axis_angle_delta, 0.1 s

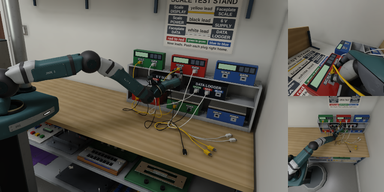R 554 663 291, -5 85 53, 100 4 3, 4, tips 15 33 124, 16 59 126, 7 45 64. Base. Camera 870 -453 584, -39 84 -37, 90 44 5

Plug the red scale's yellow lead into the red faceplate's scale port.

position: -0.1 0.3 0.0; rotation: 0.35 0.72 0.59 0.2; gripper: 0.0; thumb: 0.1 0.9 -0.3; index: 0.1 -0.8 -0.3; middle: 0.0 0.0 0.0
base: 0.0 0.0 0.0
